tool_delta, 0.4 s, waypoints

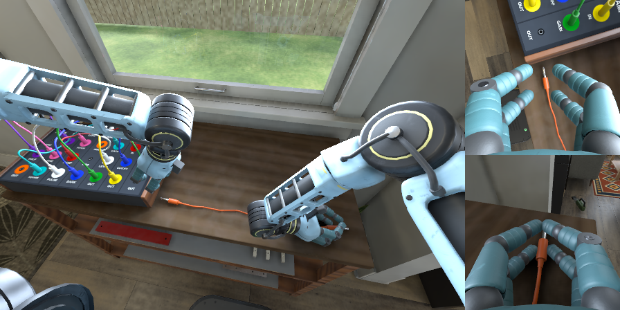R 277 510 202, 94 35 7, 7 0 -100, 0, tips 19 -7 130, 19 7 131, -19 13 132, -19 -14 131. L -190 382 277, -43 88 20, 42 0 91, 22, tips 19 19 131, 19 -19 131, -19 -19 131, -19 19 131. Base. Camera 538, 0 75 67, 100 0 0

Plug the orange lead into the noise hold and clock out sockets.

R509500497500500500500t500501499i500497499m500493498r500506498 L499500500500500500499i500500500m500500500r500499500 B500499500
